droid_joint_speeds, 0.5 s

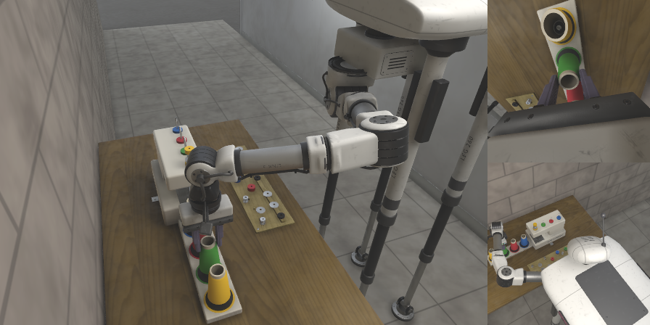R joints -72 103 98 96 78 81 -111, 727 225 128, 1 0 -100, 100 -1 1, 40. Torso joints 581. Base. Camera 846 795 775, -28 -76 -58, -94 34 0

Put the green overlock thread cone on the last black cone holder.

[0.01, -0.02, 0.03, 0.00, 0.02, -0.02, 0.00, 0.66, 0.000, 0.000, 0.000, 0.000]
